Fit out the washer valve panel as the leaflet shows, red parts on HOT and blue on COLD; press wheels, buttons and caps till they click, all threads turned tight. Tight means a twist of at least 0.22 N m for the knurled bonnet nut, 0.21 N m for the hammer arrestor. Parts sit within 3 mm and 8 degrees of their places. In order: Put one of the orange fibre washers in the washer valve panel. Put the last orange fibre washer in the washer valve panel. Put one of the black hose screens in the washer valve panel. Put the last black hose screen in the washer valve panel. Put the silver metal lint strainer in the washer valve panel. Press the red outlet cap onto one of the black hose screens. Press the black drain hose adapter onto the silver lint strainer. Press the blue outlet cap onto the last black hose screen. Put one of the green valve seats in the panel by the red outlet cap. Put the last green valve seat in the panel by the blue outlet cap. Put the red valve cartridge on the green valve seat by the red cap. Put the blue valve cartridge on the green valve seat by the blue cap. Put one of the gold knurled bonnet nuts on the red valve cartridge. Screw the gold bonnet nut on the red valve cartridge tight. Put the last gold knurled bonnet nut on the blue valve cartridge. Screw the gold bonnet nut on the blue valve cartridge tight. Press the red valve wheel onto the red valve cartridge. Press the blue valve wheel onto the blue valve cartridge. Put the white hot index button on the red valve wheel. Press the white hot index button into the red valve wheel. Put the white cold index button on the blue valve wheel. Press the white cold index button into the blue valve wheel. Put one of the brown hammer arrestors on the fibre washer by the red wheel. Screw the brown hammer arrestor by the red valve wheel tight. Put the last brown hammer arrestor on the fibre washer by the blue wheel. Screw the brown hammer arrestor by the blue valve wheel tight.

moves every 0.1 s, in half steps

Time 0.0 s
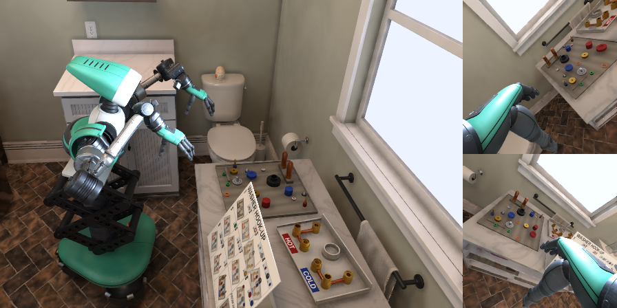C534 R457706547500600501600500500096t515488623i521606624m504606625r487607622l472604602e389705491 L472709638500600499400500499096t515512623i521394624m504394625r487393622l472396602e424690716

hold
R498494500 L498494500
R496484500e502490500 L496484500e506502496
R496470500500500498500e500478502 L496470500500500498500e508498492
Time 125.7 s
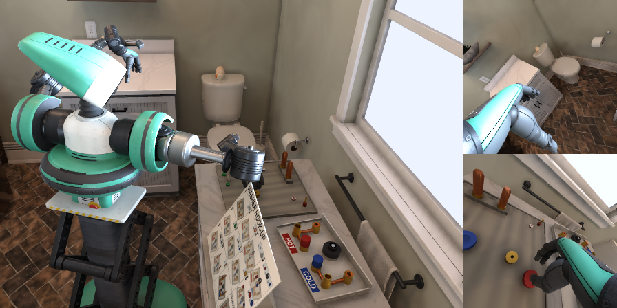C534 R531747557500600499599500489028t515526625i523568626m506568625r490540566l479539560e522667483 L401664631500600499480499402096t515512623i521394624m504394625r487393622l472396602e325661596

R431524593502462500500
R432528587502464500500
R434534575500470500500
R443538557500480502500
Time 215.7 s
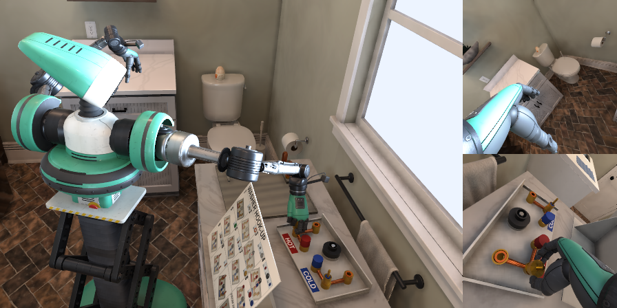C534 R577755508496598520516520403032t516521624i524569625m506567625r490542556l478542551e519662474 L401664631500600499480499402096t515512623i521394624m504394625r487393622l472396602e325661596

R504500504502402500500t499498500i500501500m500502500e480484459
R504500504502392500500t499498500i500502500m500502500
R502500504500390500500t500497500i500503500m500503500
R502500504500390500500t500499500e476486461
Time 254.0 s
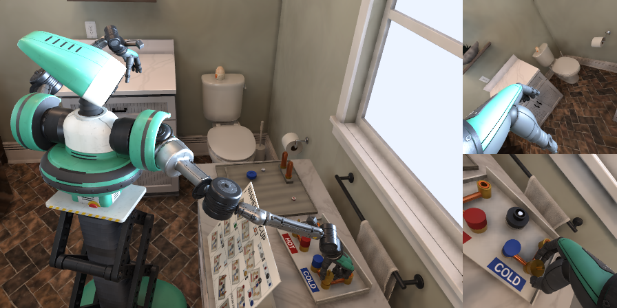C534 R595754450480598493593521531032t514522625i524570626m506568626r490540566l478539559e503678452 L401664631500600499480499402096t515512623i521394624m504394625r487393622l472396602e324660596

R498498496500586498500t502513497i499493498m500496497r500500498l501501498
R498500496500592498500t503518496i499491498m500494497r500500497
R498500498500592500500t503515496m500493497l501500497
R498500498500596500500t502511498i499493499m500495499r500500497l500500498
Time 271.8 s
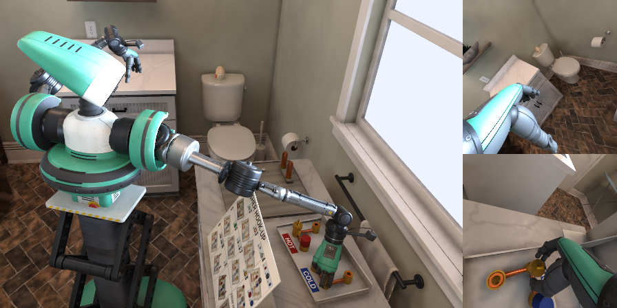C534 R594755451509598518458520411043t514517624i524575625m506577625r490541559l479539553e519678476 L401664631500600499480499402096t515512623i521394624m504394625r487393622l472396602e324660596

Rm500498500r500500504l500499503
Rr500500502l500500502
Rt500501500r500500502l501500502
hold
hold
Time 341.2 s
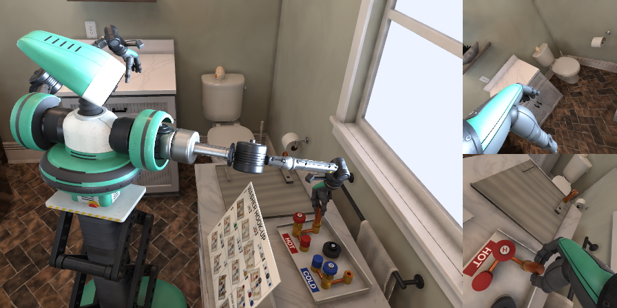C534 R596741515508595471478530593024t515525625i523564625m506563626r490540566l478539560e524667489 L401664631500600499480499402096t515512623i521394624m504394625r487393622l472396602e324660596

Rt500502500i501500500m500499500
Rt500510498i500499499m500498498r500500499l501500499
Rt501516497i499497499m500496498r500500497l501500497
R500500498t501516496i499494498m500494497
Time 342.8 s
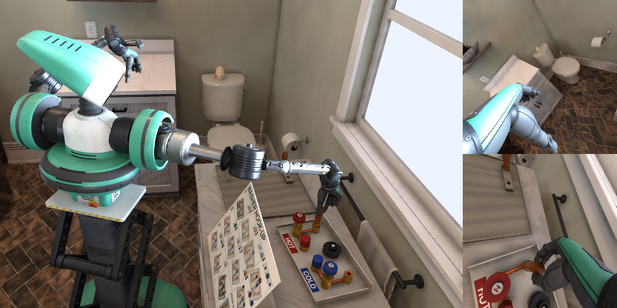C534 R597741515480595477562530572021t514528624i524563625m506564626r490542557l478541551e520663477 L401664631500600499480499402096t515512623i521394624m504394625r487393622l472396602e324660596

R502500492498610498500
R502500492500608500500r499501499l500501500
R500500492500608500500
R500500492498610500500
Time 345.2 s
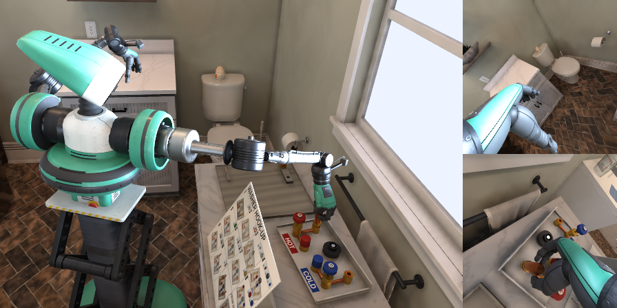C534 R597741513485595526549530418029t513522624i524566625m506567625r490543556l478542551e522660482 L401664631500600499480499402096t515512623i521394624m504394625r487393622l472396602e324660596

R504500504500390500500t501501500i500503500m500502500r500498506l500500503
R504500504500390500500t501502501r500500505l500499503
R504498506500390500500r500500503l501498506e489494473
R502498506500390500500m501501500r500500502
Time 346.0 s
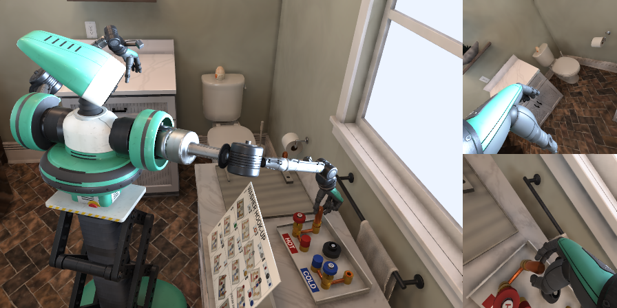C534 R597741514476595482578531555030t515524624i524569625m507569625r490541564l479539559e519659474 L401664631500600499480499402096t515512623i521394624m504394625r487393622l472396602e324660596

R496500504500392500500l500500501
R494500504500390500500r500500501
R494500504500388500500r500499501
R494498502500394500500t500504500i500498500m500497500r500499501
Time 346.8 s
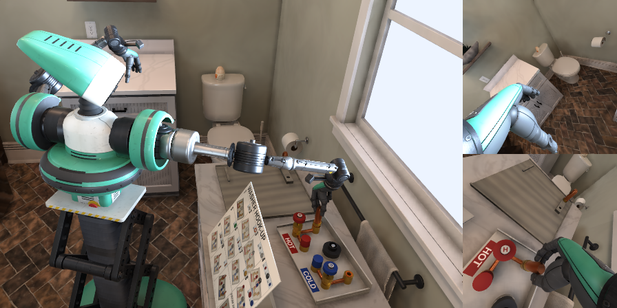C534 R596741515508595471478530593024t515526625i524566626m507565626r490540566l479539560e523667489 L401664631500600499480499402096t515512623i521394624m504394625r487393622l472396602e324660596

Ri500496500m500501500
R500500498498500500500i500494500
Rt500506499i500497499m500497499
Rt501511497i499495498m500493498r500500498l500500498
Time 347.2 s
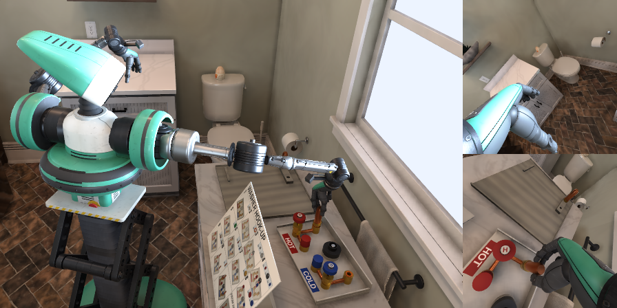C534 R596741515508595470478531592023t515526625i524563626m507564625r490540566l479539560e524667489 L401664631500600499480499402096t515512623i521394624m504394625r487393622l472396602e324660596

R500498498500508500500t500508498i499497498m500494499r500500497l501500497
R502500498500530500500t501508498i499496498
R504500496500556500500t501509498i499495499m499494498r500500497l501501497
R504500496500584500500t501511498m499493498r500500497
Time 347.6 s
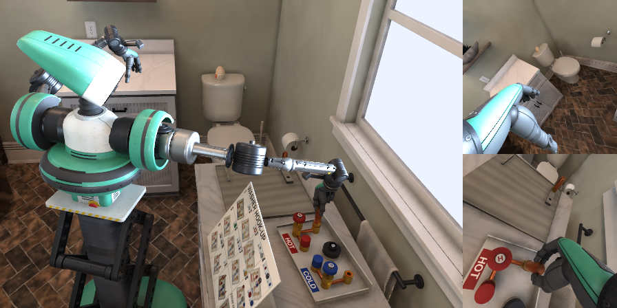C534 R596741515499595469506531595022t515527624i524563625m506564626r490540562l479540556e523666485 L401664631500600499480499402096t515512623i521394624m504394625r487393622l472396602e324660596

R506500494500602500500t501512497i499494498m499492497l500500498
R506500492500610500500t502514497i499493498r500501497l500500498e482482449
R504500492500610498500t502514496m500491496l500500498
R504500492498608498500r500501497l500501498
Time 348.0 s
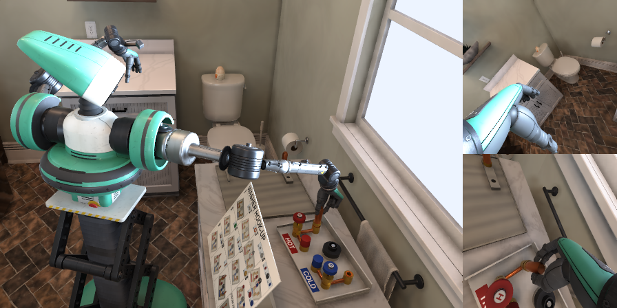C534 R597741514477595480573530561021t515528624i524563625m506564626r490541559l479540553e520661475 L401664631500600499480499402096t515512623i521394624m504394625r487393622l472396602e324660596

R502500492498608500500i498492498l500501498
R500500492500610500500r500501498l500501498
R500500492500610500500
R498500490500610500500
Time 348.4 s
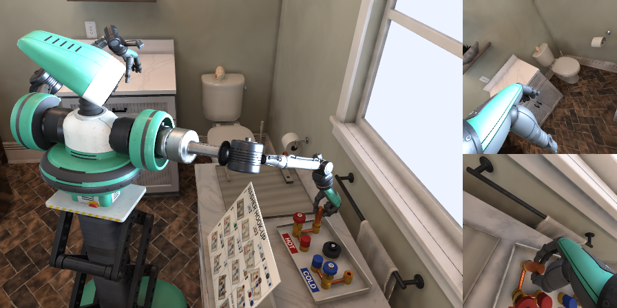C534 R597741514470595504595530488021t515528624i524563625m506564625r490542557l478541551e519656475 L401664631500600499480499402096t515512623i521394624m504394625r487393622l472396602e324660596

R496500492498612500500t500509498i499494499m500493498r500501499l500501499
R496500492498612500500
R494500494500610500500
R494500494502610500500i499495498
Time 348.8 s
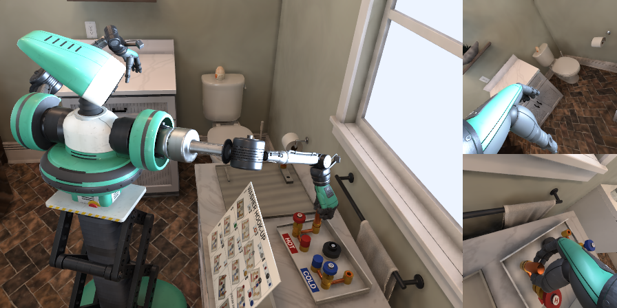C534 R597741514483595525555530422021t515527625i524562626m507563625r490543556l478542551e521657480 L401664631500600499480499402096t515512623i521394624m504394625r487393622l472396602e324660596

R494500496502612500500
R492500498500610500500t500512497
R492500500500610500500
R494500502500610500500t502513497
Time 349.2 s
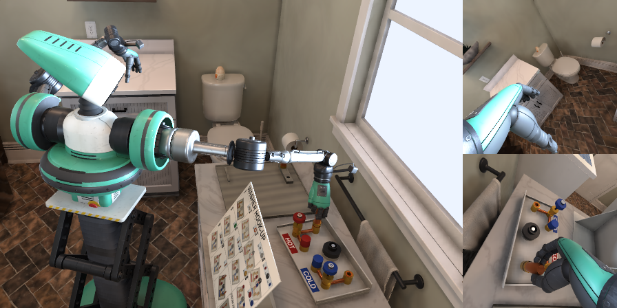C534 R596741513508595529478530407021t514526625i524562625m507563625r490543556l478542551e523663488 L401664631500600499480499402096t515512623i521394624m504394625r487393622l472396602e324660596

R494500502502606500500t502515496m499494497
R496500502502586500500t503516496i499495499m499493497
R498500502500556500500t502511497i499497499m500495498
R500498500500506500500t501503500i500499500m501499500
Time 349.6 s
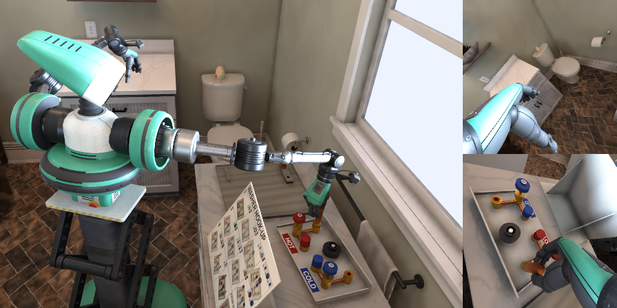C534 R596742514521595521434530431021t514527624i524562625m506563625r490543556l478542551e524669496 L401664631500600499480499402096t515512623i521394624m504394625r487393622l472396602e324660596

R502498496502456500500t500499500i500501500m501501500
R504500494502420500500t499498500i500501500m500502500
R506500496500398500500t499498500i500502500m500502500
R506498498500390500500t499498500i500503500m500503500
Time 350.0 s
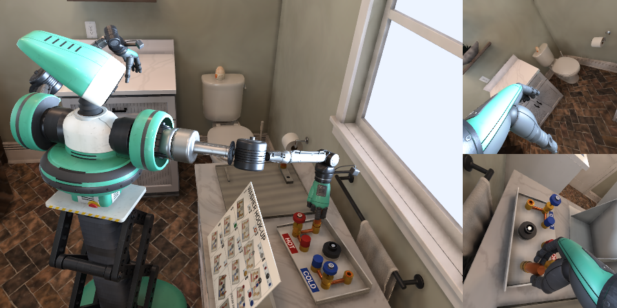C534 R596742513504595530487530405026t514524625i524564625m507565625r490543556l478542551e524664490 L401664631500600499480499402096t515512623i521394624m504394625r487393622l472396602e324660596

R506498500500390500500t500497500i500504500m500504500e492474454
R506498502500390500500
R506500504500390500500t500499500i500503500m500503500r500500501l500499501
R504500502500390500500t500502500r500500503l501498503
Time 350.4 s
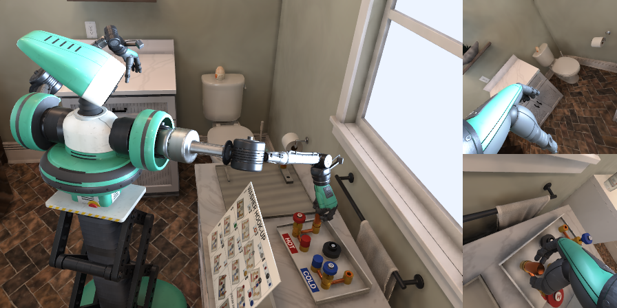C534 R597742514481595523562530427032t514521625i524568625m507569625r490542556l478542551e521659481 L401664631500600499480499402096t515512623i521394624m504394625r487393622l472396602e324660596

R504498504500390500500t501503500r500499504l501497504
R502498504500390500500r500498507l501498506
R502500506500392502500r500499504
R502500506500394500500r500500504l500500503
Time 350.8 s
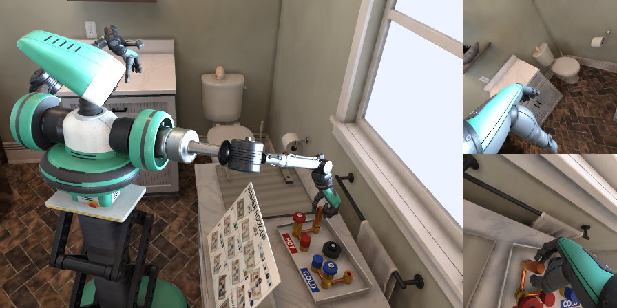C534 R597741514470595500595530496030t515524625i524568625m507569625r490541563l479539557e519656476 L401664631500600499480499402096t515512623i521394624m504394625r487393622l472396602e324660596

R500498506500394500500r500500502l500500502
R498498506500394500500r500499503
R498498504500394500500i499501500r500500502l501500502
R496500504500392500500r500500501
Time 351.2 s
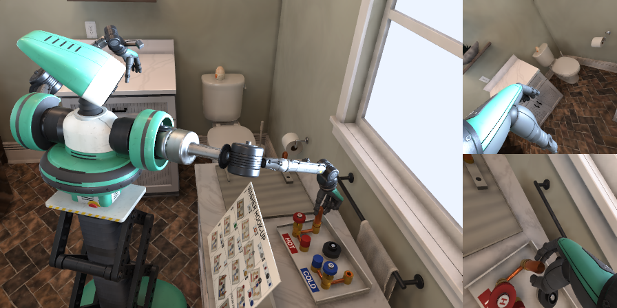C534 R597741514478595478570531565030t515524625i524569625m507569625r490541566l479539559e519659475 L401664631500600499480499402096t515512623i521394624m504394625r487393622l472396602e324660596

R496500506500390500500
R496500504500390500500
R494500502500392500500t500504500i500498500m500497500
R494498500500408500500t500507500i500496500m500495500
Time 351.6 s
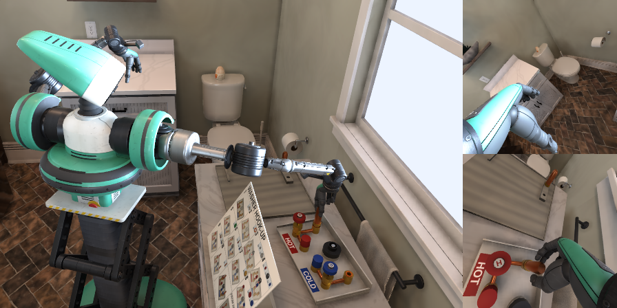C534 R596742515501595469502531595028t515526625i523569625m507568625r490541566l479539560e522665483 L401664631500600499480499402096t515512623i521394624m504394625r487393622l472396602e324660596

R496498500500430500500i500496500m500495500
R498498500500460500500t500506500i500495500m500495500
R498500500t500503499i501500500m500499499
Rt500509497i500498499m500497498l500500499
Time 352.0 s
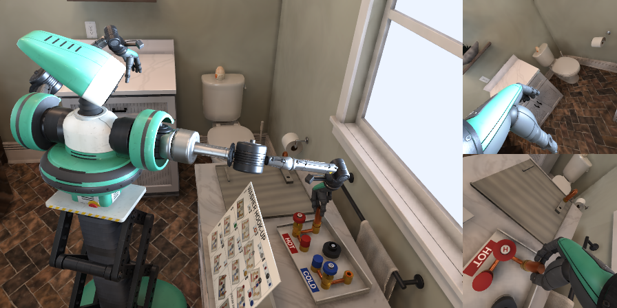C534 R596741515508595471478530593023t516528625i524566626m507565626r490541566l479539560e523667489 L401664631500600499480499402096t515512623i521394624m504394625r487393622l472396602e324660596

Rt500515496i499496499m499495498r500500497l500500497
Rt501517495i499493498m499493498
Rr500500497
Rm500492497r500500497l501501497
R500500504498498500500
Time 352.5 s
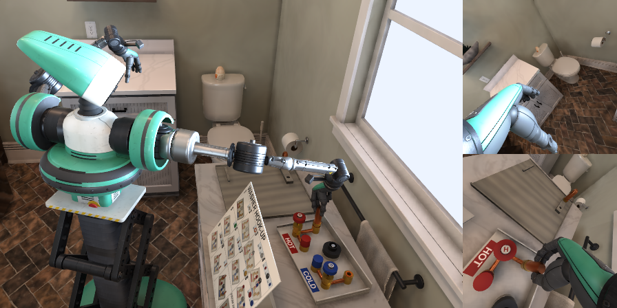C534 R596741515508595471478530593021t515529625i524565625m506565625r490541562l479539556e523667489 L401664631500600499480499402096t515512623i521394624m504394625r487393622l472396602e324660596

Rr500500497
Rr500500497l500500498
hold
Ri499495499m500493498r499501497l500500498
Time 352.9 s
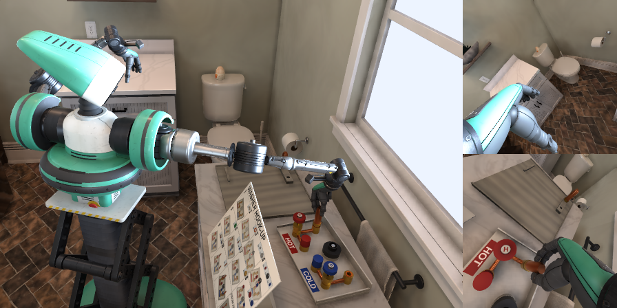C534 R596742515508595470478531592021t515529625i524565625m506565625r491541559l479540553e524667489 L401664631500600499480499402096t515512623i521394624m504394625r487393622l472396602e324660596

R500498502500512500500
R502498502500536500500
R504500502500562500500r500501499l500501499
R504500500500588500500
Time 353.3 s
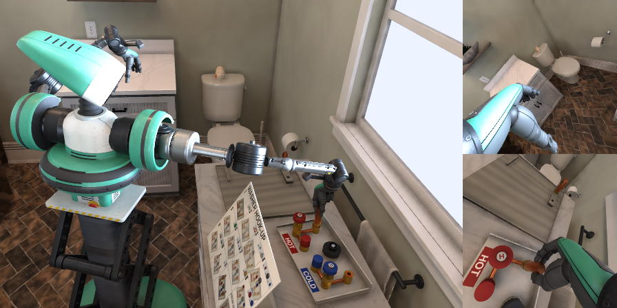C534 R596742515500595469502531595021t515529625i524564625m506565625r490541557l479540552e523665485 L401664631500600499480499402096t515512623i521394624m504394625r487393622l472396602e324660596

R506500500500606500500e485482447
R506500498500610500500r500501499l500501499
R504500496500610498500
R504500496498608498500
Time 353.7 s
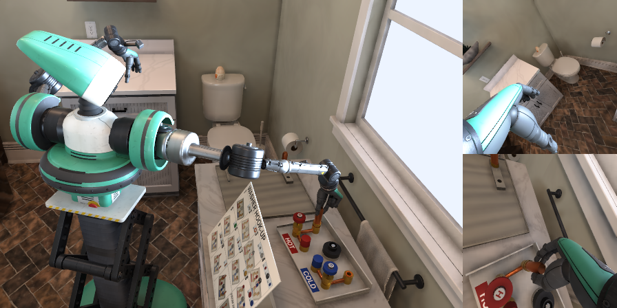C534 R597741515478595479570530565021t515529625i524564625m506565625r490543556l478542551e520661475 L401664631500600499480499402096t515512623i521394624m504394625r487393622l472396602e324660596

R502500494500608500500
R502500494500608500500
R500500494500610500500e502492506
R498500492500612500500
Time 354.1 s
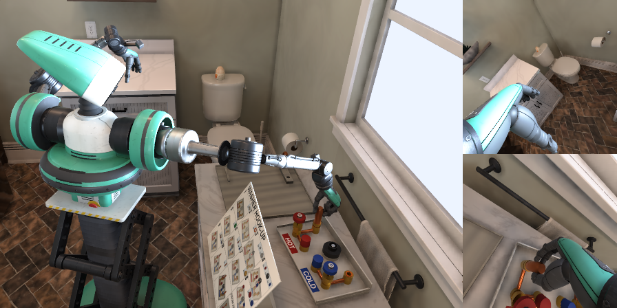C534 R597741514470596501595530494021t515529625i524565625m506566626r490543556l478542551e519656475 L401664631500600499480499402096t515512623i521394624m504394625r487393622l472396602e324660596

R498500492500612500500
R496500494500612502500
R496500494500612502500
R494500496500612500500
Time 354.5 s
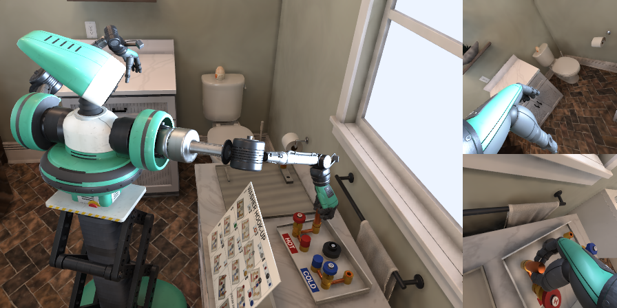C534 R597742514481595523559530425021t515529625i524565625m506565626r490543556l478542551e521658480 L401664631500600499480499402096t515512623i521394624m504394625r487393622l472396602e324660596

R492500496500610500500
R492500498502610500500
R492500498500610500500
R492500500500610500500
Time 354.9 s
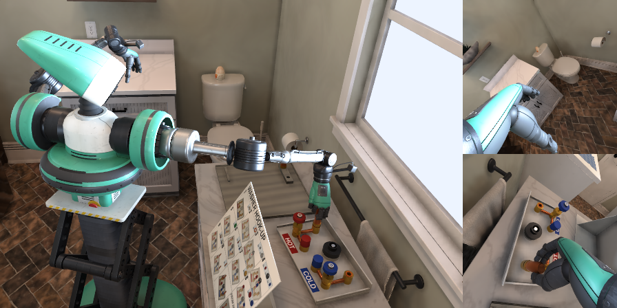C534 R596742514506595530484530406021t515529625i524565625m506565626r490543556l478542551e524664489 L401664631500600499480499402096t515512623i521394624m504394625r487393622l472396602e324660596

R492500502502602500500
R494498502502582500500
R496498502500548500500t501510497i499497499m500496498
R498498500500496500500t500502500i500499500m500499500
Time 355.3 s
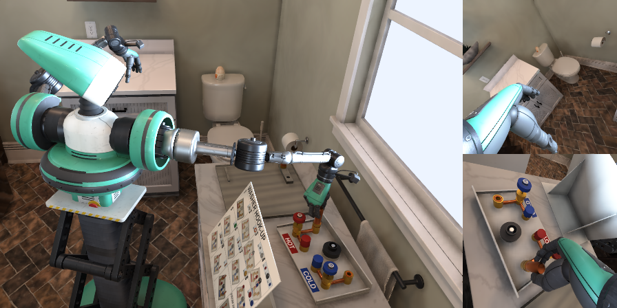C534 R596742514521595521434530431021t515528625i524564625m506564625r490543556l478542551e524669497 L401664631500600499480499402096t515512623i521394624m504394625r487393622l472396602e324660596

R500498498502448500500t500499500i500501500m500501500
R502498496502412500500i500502500m500503500
R506500496502394500500t499499500i500503500m500504500
R508500498500390500500t500498499i500503500m500504500
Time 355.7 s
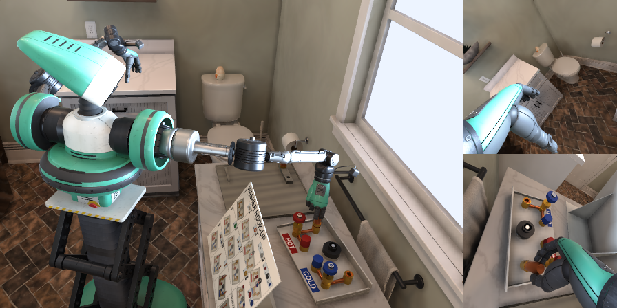C534 R596742514506595530481530407026t516526625i524566625m506567625r490543556l478542551e524664489 L401664631500600499480499402096t515512623i521394624m504394625r487393622l472396602e324660596

R508498500500390500500t500497499i500503500m500503500e490474453
R506498502500390500500i500501500
R504500502500390500500t500499500r500498503l500499501
R504500502500390500500r500498506l501498505
